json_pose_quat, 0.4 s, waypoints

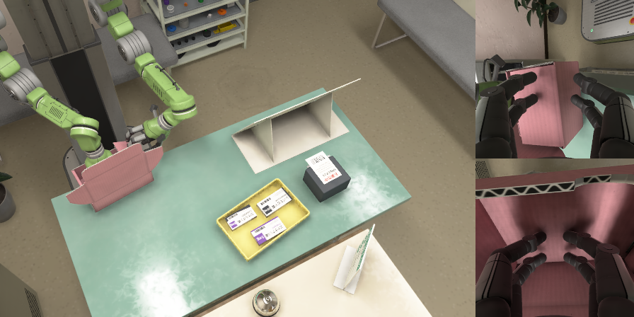R 479 -37 873, 28 2 -96, -8 100 0, 22, tips 19 -19 146, 18 20 146, -18 21 146, -18 -21 146. L 414 100 939, -21 -66 -72, 4 73 -69, 51, tips 18 34 147, 18 -33 147, -18 -34 146, -18 34 147. Base. Camera 1343 -23 2266, -46 26 -85, 46 89 3
{"right": {"position": [0.479, -0.037, 0.873], "rotation": [0.142, -0.040, 0.989, 0.006], "gripper": 0.022, "thumb": [0.019, -0.019, 0.146], "index": [0.018, 0.020, 0.146], "middle": [-0.018, 0.021, 0.146], "ring": [-0.018, -0.021, 0.146]}, "left": {"position": [0.414, 0.100, 0.939], "rotation": [0.091, -0.059, -0.924, 0.365], "gripper": 0.051, "thumb": [0.018, 0.034, 0.147], "index": [0.018, -0.033, 0.147], "middle": [-0.018, -0.034, 0.146], "ring": [-0.018, 0.034, 0.147]}, "base": [0.000, 0.000, 0.000]}

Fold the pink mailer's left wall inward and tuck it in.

{"right": {"position": [0.478, -0.038, 0.863], "rotation": [0.140, -0.039, 0.989, 0.007], "gripper": 0.043, "thumb": [0.019, -0.028, 0.149], "index": [0.018, 0.030, 0.149], "middle": [-0.018, 0.021, 0.147], "ring": [-0.018, -0.021, 0.147]}, "left": {"position": [0.426, 0.092, 0.925], "rotation": [0.038, -0.065, -0.960, 0.269], "thumb": [0.018, 0.033, 0.147], "index": [0.018, -0.034, 0.147], "middle": [-0.018, -0.033, 0.146]}}
